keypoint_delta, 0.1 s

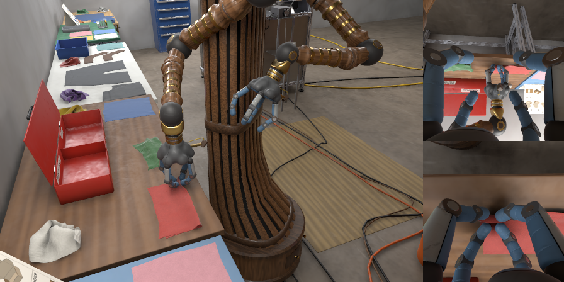R -149 731 945, 0 100 0, -43 0 -90, 22, tips 0 -24 174, 18 0 172, 0 18 172, -20 0 172. L 121 549 1087, -52 82 -24, 82 41 -40, 100, tips 0 60 179, 60 0 179, 0 -59 179, -59 0 179. Base. Camera 1599, -2 51 86, 100 3 0

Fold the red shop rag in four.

R501500500496499496501499505t500502500i497500500m500497500r503500500 L500500500504502498496498502t500500500i500500500m500500500r500500500 B500500500
